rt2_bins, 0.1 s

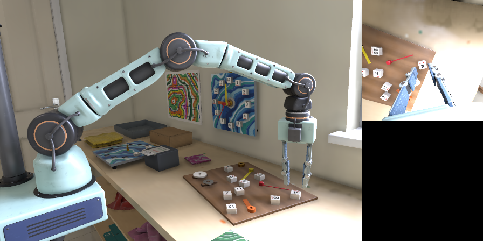R 618 -281 70, 0 0 -100, 39 -92 -1, 37. Base. Camera -50 -699 404, 54 82 -18, 83 -55 -7

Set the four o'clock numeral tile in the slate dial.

0 128 128 128 128 128 128 187 128 128 128
